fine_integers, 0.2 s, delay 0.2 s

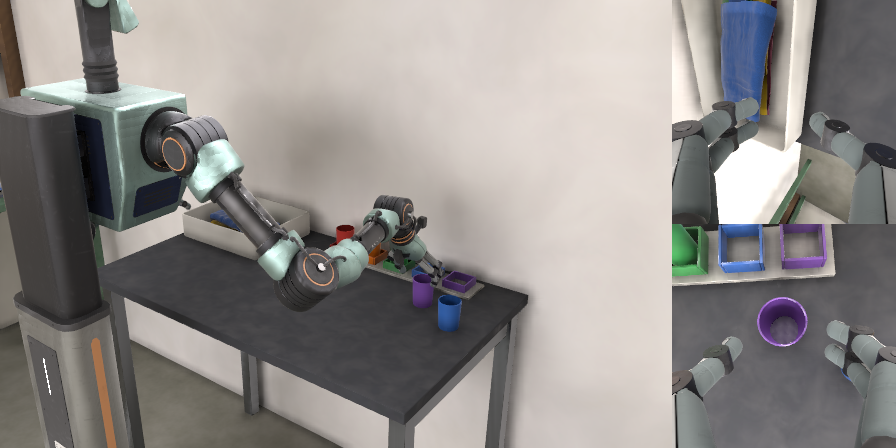R 553 -448 97, 53 1 -85, 0 -100 -1, 76, tips 0 -47 145, 12 46 147, -12 46 147. L 468 249 168, 50 -5 -87, -87 0 -50, 46, tips 0 32 145, 12 -31 146, -12 -31 147. Base. Camera -750 -1200 844, 73 56 -38, 61 -79 -1
55328,-44754,9716,-30137,-14,-8590,7551,0,-4696,14548,1151,4566,14686,-1151,4565,14663,46782,24939,16759,-19339,19553,-5692,4584,0,3207,14516,1152,-3056,14640,-1151,-3118,14652,0,0,0

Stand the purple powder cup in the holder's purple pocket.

57287,-44697,6548,-30146,-9,-8621,7553,0,-4669,14547,1151,4602,14686,-1152,4601,14663,46770,24932,16772,-19332,19546,-5714,4562,0,3186,14514,1151,-3012,14683,-1152,-3066,14633,-1,4,-1
